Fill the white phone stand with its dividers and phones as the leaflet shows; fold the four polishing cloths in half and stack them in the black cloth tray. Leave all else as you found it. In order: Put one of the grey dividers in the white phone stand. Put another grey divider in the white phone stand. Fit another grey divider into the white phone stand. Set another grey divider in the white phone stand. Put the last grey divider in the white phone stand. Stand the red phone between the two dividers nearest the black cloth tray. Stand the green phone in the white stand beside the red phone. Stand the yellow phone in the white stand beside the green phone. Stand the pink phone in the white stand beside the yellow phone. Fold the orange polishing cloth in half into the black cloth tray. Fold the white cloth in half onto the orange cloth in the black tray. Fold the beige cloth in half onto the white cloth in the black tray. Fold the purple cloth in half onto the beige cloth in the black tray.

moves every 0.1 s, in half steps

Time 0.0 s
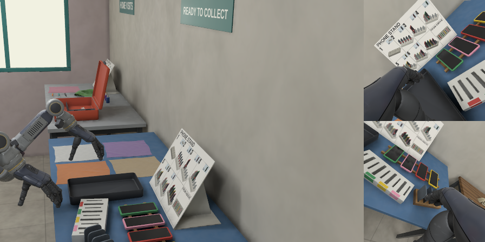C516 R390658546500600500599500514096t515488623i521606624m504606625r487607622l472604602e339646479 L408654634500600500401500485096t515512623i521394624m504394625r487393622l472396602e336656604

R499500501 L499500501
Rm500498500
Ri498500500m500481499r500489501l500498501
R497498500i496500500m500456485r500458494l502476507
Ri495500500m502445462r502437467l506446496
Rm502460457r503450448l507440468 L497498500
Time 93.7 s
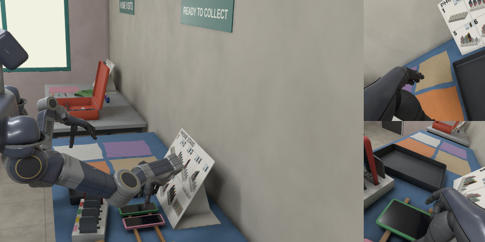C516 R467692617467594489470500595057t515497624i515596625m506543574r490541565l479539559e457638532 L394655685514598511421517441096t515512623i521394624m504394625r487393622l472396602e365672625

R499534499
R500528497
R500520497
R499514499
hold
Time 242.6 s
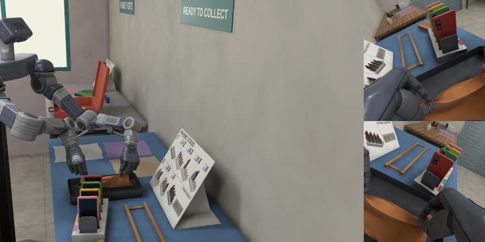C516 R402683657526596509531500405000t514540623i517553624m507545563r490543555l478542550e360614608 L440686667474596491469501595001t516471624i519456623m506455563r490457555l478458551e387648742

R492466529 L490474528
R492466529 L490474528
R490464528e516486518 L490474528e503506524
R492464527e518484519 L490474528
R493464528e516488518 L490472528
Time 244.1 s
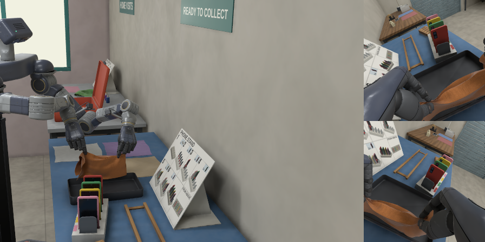C516 R398663673526596509531500405000t514540623i517553624m507545563r490543555l478542550e371599621 L435670683474596491469500595001t516471624i519456623m506455563r490457555l478458551e386653754

L499498501
hold
hold
hold
hold
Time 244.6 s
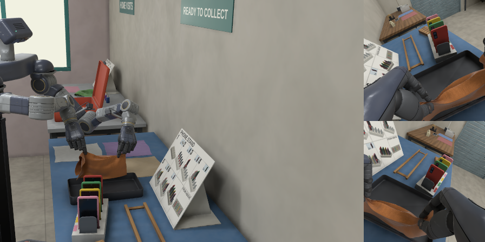C516 R398663673526596509531500405000t514540623i517553624m507545563r490543555l478542550e371599621 L436670683474596491469500595001t516471624i519456623m506455563r490457555l478458551e386652754

hold
R500498494 L500500494
R502498487499500499500 L502498487499500499500
R504500480497500497500 L504498480
R505500476496500498500 L504498475496500498500
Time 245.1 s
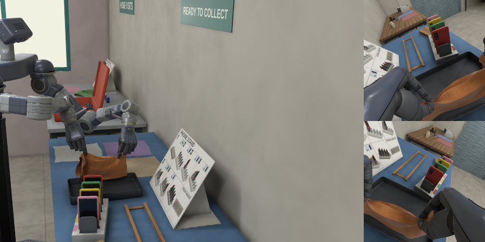C516 R399663670527596507531498405000t514540623i517553624m507545563r490543555l478542550e370599619 L436670680474596490469501595001t516471624i519456623m506455563r490457555l478458551e387651752

R508498471494500500500 L507498469493500498500
R512498465493500498500 L510498466493500498500
R510500461494502497500 L510498461494500497500
R510500458494500497500e481484479 L510498458493500495500
R510498458492500497500 L510498458492500497500
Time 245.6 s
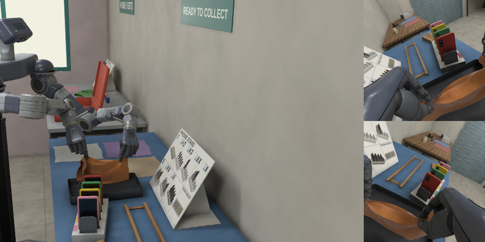C516 R403663659528596502531492405000t514540623i517553624m507545563r490543555l478542550e365597613 L440670669476596484469508595001t516471624i519456623m506455563r490457555l478458551e388648747

R512498459492500497500 L510498461493498498500
R512500459493500498500 L512498459493498498500
R512500459493500498500 L512498459492500497500
R512498459493500495500 L512498459493500495500
R512498459493500495500e481486482 L510500461494500497500
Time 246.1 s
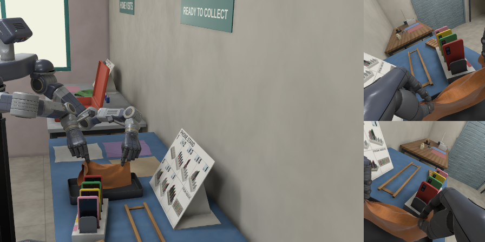C516 R406663647531595495531485406000t514540623i517553624m507545563r490543555l478542550e360594608 L444670657478595478469515594001t516471624i519456623m506455563r490457555l478458551e389643740

R510500461493500498500e482486484 L512498462493500498500
R509500465493500498500t502514495e485490487 L510498466493500498500
R508498471e486492491 L508498471494500497500
R507498475496502498500 L507498475494498497500
R505498482496500498500 L504498480
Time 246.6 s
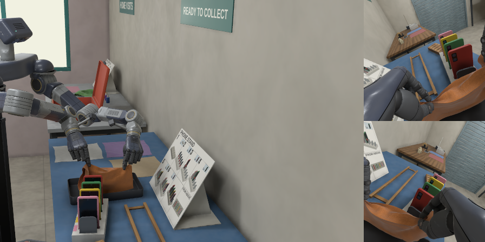C516 R409663638532594491530480407000t514540623i517553625m507545563r490543555l478542550e356591604 L447670648480594473469520593001t516471624i519456623m506455563r490457555l478458551e390637733

R502498487 L502498487
L500498494499500499500
hold
hold
R499500501
R499500501
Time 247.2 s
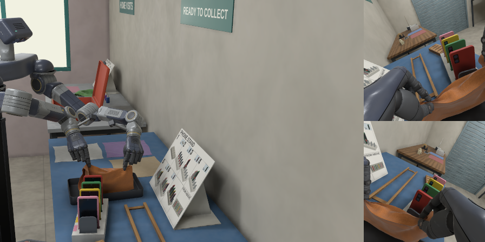C516 R410663637532594490531480407000t514540623i517553625m507545563r490543555l478542550e355591603 L447670647480594473469521593001t516471624i519456623m506455563r490457555l478458551e391635732

hold
hold
hold
hold
hold
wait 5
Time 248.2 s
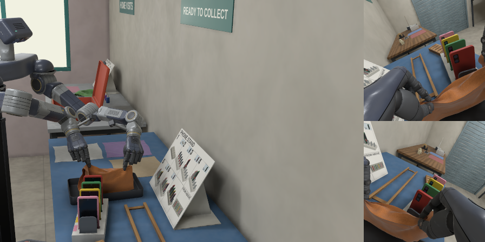C516 R410663637532594490531480407000t514540623i517553625m507545563r490543555l478542550e355591603 L447670647480594473469521593001t516471624i519456623m506455563r490457555l478458551e391635732

R497504506 L497506506
R497512508 L495512510
R495518513 L495518513
R494522514 L494522514501500501500
R492522515501500501500 L494522514503500500500
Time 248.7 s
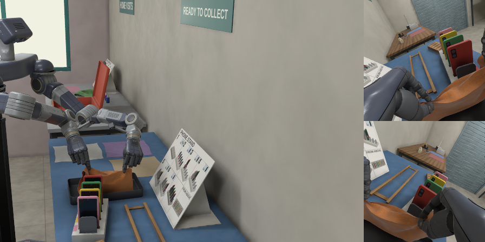C516 R409667640532594490531480407000t514540623i517553625m507545563r490543555l478542550e357594605 L446674649480594473469520593001t516471624i519456623m506455563r490457555l478458551e390638733

R494522517504500502500 L494522517503500500500
R492522518e511512506 L494520517504500502500
R491522519503500500500e514510512 L494518517
R491520519504500502500 L492518515504500502500
R491520519504500502500 L492518515504500502500
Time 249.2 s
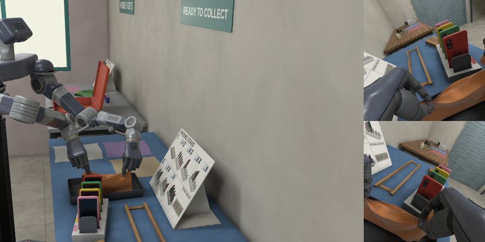C516 R407673644531595494531484406000t514540623i517553625m507545563r490543555l478542550e360598607 L445680653479595477469516594001t516471624i519456623m506455563r490457555l478458551e389642736

R491520519504500502500 L492514515504502502500
R491520519504500502500 L492516518504502502500
R492520521504500502500 L494516517504500502500
R492518521506500500500 L492516515504500502500
R491520519506500500500 L494514514506500500500
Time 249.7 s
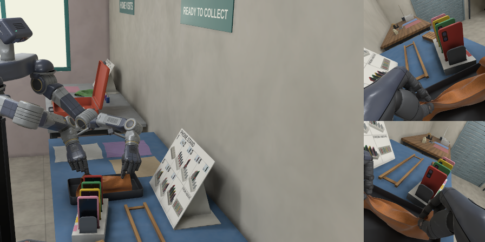C516 R405679650530595498531489406000t514540623i517553625m507545563r490543555l478542550e362604609 L443685658477595481469512594001t516471624i519456623m506455563r490457555l478458551e388645738

R491520519504500502500 L494514514506500500500
R491520519506500503500 L492514515504500502500
R492518518506500503500e507512510 L492514515506500503500
R492520521506500500500e509510513 L494514514507500502500
R492520521506500500500e508514512 L494514514506500500500
